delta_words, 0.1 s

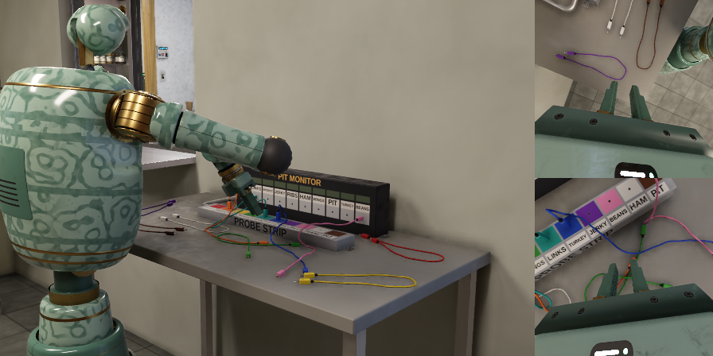R -34 393 1670, 50 86 9, 41 -14 -90, 23. L -512 228 2008, 25 96 -15, -52 0 -86, 23. Base. Camera 1311, 0 18 98, 100 0 0

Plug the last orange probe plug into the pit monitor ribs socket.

R right 4 down 14 near 6 tipaway 3 cw 9 tipleft 1 L right 0 B500500500
